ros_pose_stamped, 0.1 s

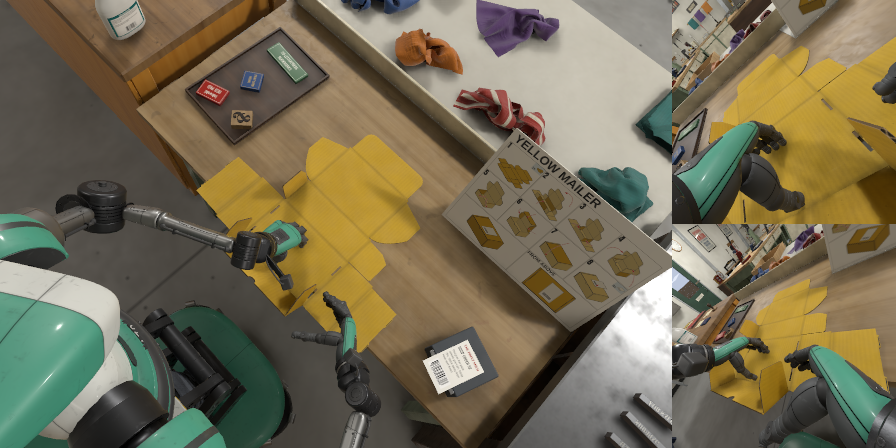R 370 -152 89, -26 89 -38, 94 14 -30, 96, tips 15 -12 123, 21 106 124, 4 106 126, -12 107 122, -28 105 102. L 436 8 21, -8 0 -100, -100 -1 8, 73, tips 15 -3 125, 21 -90 125, 4 -91 125, -12 -92 122, -28 -93 108. Base. Camera 243 -272 1183, 27 21 -94, 71 -70 5
right_pose: {position: {x: 0.3700, y: -0.1521, z: 0.0892}, orientation: {x: -0.603, y: -0.573, z: -0.255, w: 0.493}}
right_gripper: {position: 0.0960}
right_thumb: {thumb_x: 0.0147, thumb_y: -0.0123, thumb_z: 0.1229}
right_index: {index_x: 0.0212, index_y: 0.1059, index_z: 0.1241}
right_middle: {middle_x: 0.0038, middle_y: 0.1057, middle_z: 0.1258}
right_ring: {ring_x: -0.0125, ring_y: 0.1068, ring_z: 0.1218}
right_little: {little_x: -0.0283, little_y: 0.1045, little_z: 0.1021}
left_pose: {position: {x: 0.4361, y: 0.0081, z: 0.0207}, orientation: {x: 0.711, y: -0.702, z: -0.028, w: 0.029}}
left_gripper: {position: 0.0726}
left_thumb: {thumb_x: 0.0151, thumb_y: -0.0027, thumb_z: 0.1247}
left_index: {index_x: 0.0212, index_y: -0.0895, index_z: 0.1254}
left_middle: {middle_x: 0.0042, middle_y: -0.0909, middle_z: 0.1250}
left_ring: {ring_x: -0.0124, ring_y: -0.0920, ring_z: 0.1216}
left_little: {little_x: -0.0279, little_y: -0.0930, little_z: 0.1078}
base: {forward: 0.0000, left: 0.0000, turn_left: 0.000}

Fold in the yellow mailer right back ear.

right_pose: {position: {x: 0.4102, y: -0.1925, z: 0.1059}, orientation: {x: -0.645, y: -0.482, z: -0.239, w: 0.543}}
right_thumb: {thumb_x: 0.0147, thumb_y: -0.0125, thumb_z: 0.1232}
right_index: {index_x: 0.0211, index_y: 0.1061, index_z: 0.1241}
right_middle: {middle_x: 0.0038, middle_y: 0.1062, middle_z: 0.1253}
right_ring: {ring_x: -0.0125, ring_y: 0.1066, ring_z: 0.1219}
right_little: {little_x: -0.0282, little_y: 0.1047, little_z: 0.1022}
left_pose: {position: {x: 0.4346, y: 0.0111, z: 0.0066}, orientation: {x: 0.712, y: -0.702, z: -0.004, w: 0.006}}
left_gripper: {position: 0.0833}
left_thumb: {thumb_x: 0.0153, thumb_y: -0.0024, thumb_z: 0.1248}
left_index: {index_x: 0.0217, index_y: -0.0923, index_z: 0.1254}
left_middle: {middle_x: 0.0052, middle_y: -0.1091, middle_z: 0.1260}
left_ring: {ring_x: -0.0124, ring_y: -0.0918, ring_z: 0.1216}
left_little: {little_x: -0.0272, little_y: -0.0929, little_z: 0.1082}
base: {forward: 0.0001, left: 0.0001, turn_left: 0.000}
